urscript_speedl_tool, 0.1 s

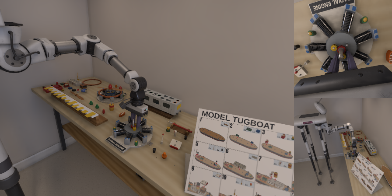R -24 447 638, 0 100 -1, -80 0 60, 23. Base. Camera 501, 3 41 91, 100 -8 0

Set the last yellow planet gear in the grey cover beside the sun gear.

speedl(in_tool([-0.012, 0.013, -0.120, 0.00, 0.00, 0.00]), a=5)
rq_move(201)
set_base([0.000, 0.000, 0.00])
